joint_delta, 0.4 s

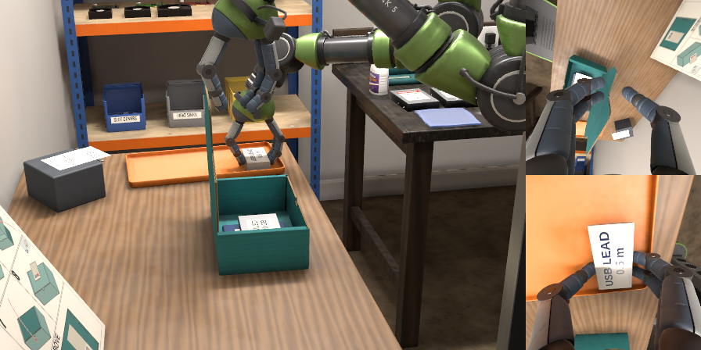R joints 26 -10 93 25 -52 137, 424 -351 25, -2 0 -100, -99 -11 2, 46, tips 0 -31 145, 12 32 146, -12 31 146. L joints -16 -1 132 -25 -89 -151, 480 163 309, 14 0 -99, 92 37 13, 24, tips 0 21 146, 12 -20 147, -12 -20 147. Torso joints 780. Base. Camera 513 1135 596, -6 -92 -38, -100 8 -2

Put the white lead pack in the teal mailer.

R477482599487418525485t500506499i500495499m500495499 L500500500500500500499t500500500i500500500m500500500
